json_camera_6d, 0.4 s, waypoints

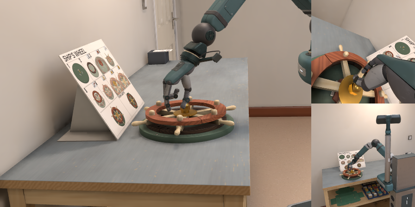R 69 6 1312, 7 97 24, -90 16 -40, 8, tips 31 38 120, 15 78 126, 7 43 74. Base. Camera 417, -7 -97 -25
{"arm": {"position": [0.069, 0.006, 1.312], "rotation": [0.430, 0.190, -0.882, -0.900, 0.161, -0.405], "gripper": 0.008, "thumb": [0.031, 0.038, 0.120], "index": [0.015, 0.078, 0.126], "middle": [0.007, 0.043, 0.074]}, "base": [0.000, 0.000, 0.000]}

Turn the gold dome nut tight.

{"arm": {"position": [0.091, 0.000, 1.325], "rotation": [0.443, 0.186, -0.877, -0.894, 0.175, -0.414], "gripper": 0.055, "thumb": [-0.010, -0.010, 0.116], "index": [0.015, 0.078, 0.126], "middle": [0.007, 0.043, 0.074]}, "base": [0.000, 0.000, -0.005]}
